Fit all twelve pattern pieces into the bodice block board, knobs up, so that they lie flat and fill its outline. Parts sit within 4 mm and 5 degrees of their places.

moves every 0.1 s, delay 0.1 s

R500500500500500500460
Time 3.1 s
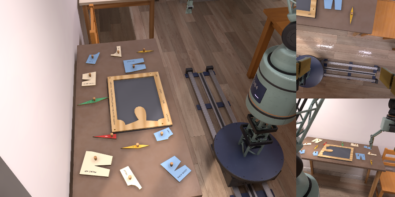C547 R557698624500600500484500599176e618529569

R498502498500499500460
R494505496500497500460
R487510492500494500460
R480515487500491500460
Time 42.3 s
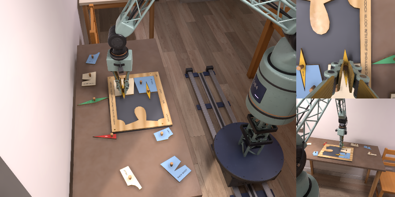C547 R470762511500600500400500501012e541583512

R500510501
R500505500
R500503500
hold
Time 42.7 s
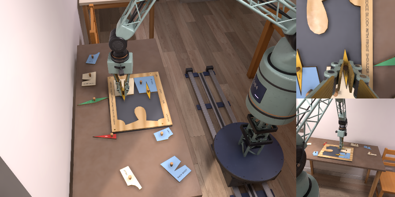C547 R470765511500600500400500501012e540586512

hold
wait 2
R500501500
R500503500
R500504500
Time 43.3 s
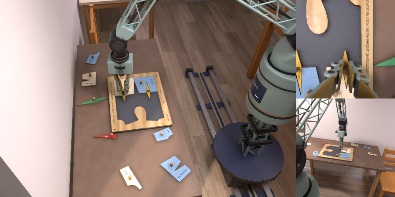C547 R470766511500600500400500501012e539586512

R500504501
R500504502501500500500
R499503502
R499502502
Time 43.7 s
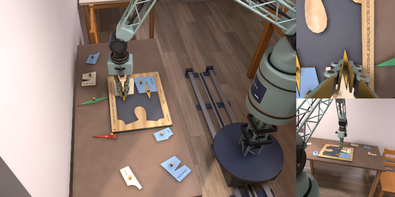C547 R470768512500600500400500501012e539587512

R499501503
hold
R500501501
hold
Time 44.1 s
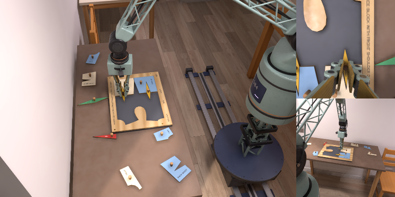C547 R469768512500600501400500501012e538588513

hold
R500500500500500500510
R500500500500500500509
hold
hold
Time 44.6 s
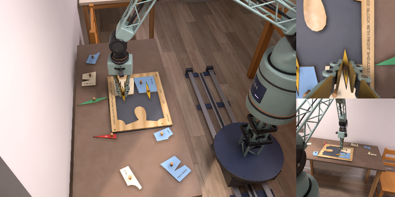C547 R469769512500600500400500501022e538588513

R500499500
R500493500
R500486500
R500480500
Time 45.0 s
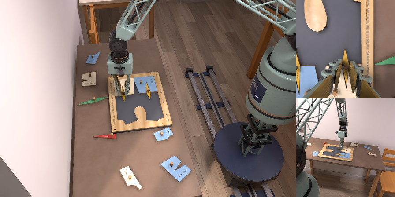C547 R469766513500600501400500501021e539587513

R498480500
R492485498
R484493496
R472500494
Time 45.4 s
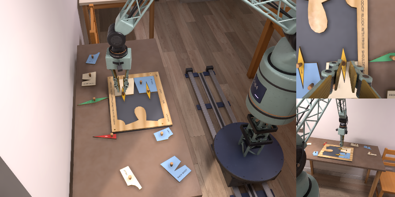C547 R467759512499600500400499501021e542582513

R461501492
R453501489500499500500
R449501488
R450501488
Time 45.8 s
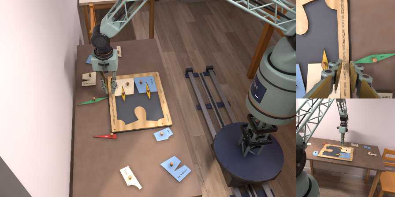C547 R449759508502600501400502500021e536592511

R455502489499499502500
R465506492
R475510495
R486511497
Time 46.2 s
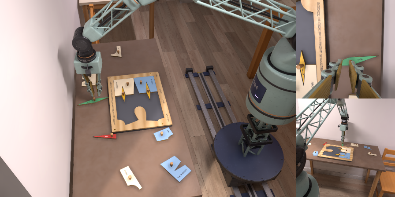C547 R432760504503600500400503499021e528608508

R495511499
R499507500
R500505500
hold
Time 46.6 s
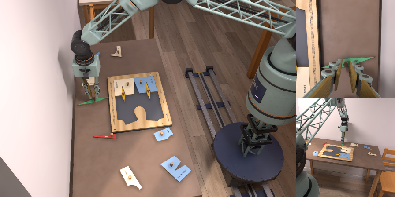C547 R429764504501600500400501500021e526613508

hold
hold
R500505500500500500515
R500510500
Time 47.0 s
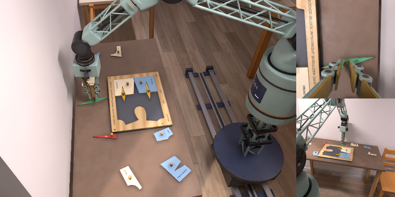C547 R429764504500600500400500500021e526613508

R500514500
R500514500
R500510500
R500505500
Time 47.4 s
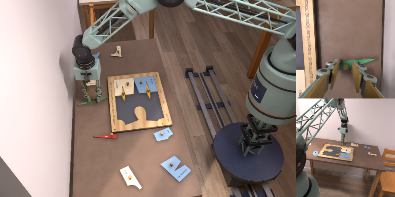C547 R429770504501600500400501500036e525617508

R500501500
hold
hold
R500501500500500500471
hold
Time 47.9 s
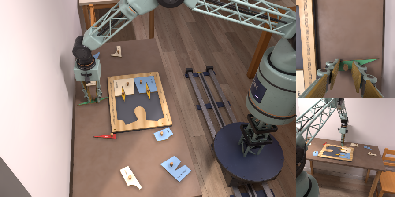C547 R429771504500600500400500500036e525617508

hold
R500500500
hold
hold
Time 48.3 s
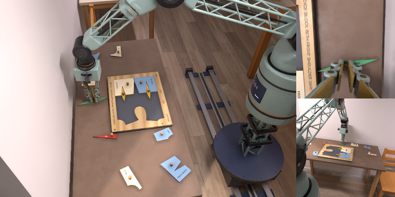C547 R429771504500600500400500500012e525617508

R500499500
R500493500
R500485500
R500476500
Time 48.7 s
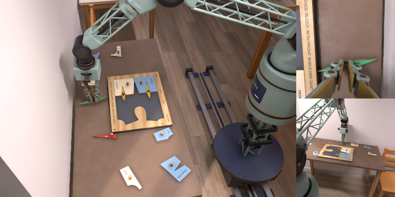C547 R429770504500600500400500500012e525617508

R501473500
R506477501500504499500
R511483502500510499500
R520491504500517499500
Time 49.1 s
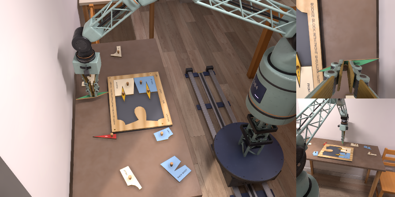C547 R431759504500600500400500504012e528608508

R527497505500523499500
R535500506500529499500
R539499507500533499500
R541499508500535499500
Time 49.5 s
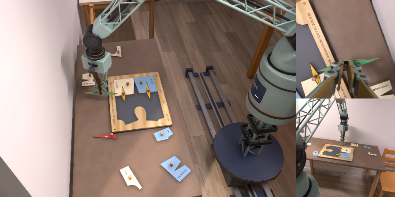C547 R444758506499600500409499542012e533597509

R541500508500535498500
R541500508500535497500
R540499507500535497500
R541500507499535497500
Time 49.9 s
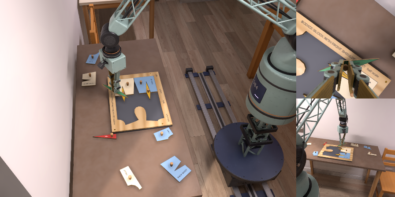C547 R462757510498600500444499583012e540585511

R540500508499535498500
R539500508500533498500
R536499507500530498500
R529502505500525498500
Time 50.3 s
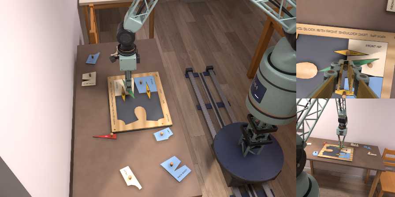C547 R477757513498600499488500599012e546576514

R521505504500518498500
R511510502500510498500
R505514501500505498500
R501515500
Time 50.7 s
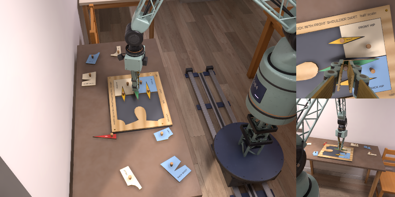C547 R487760515499600499517501599012e548573515

R500513500
R500508500
R500504500
hold
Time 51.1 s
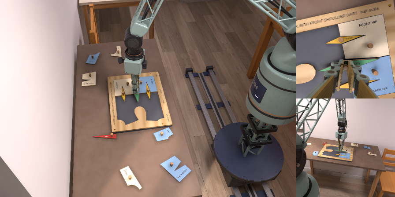C547 R488765515500600500518500598012e545577515

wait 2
R500501500
R500503500
R500504500
R500504500
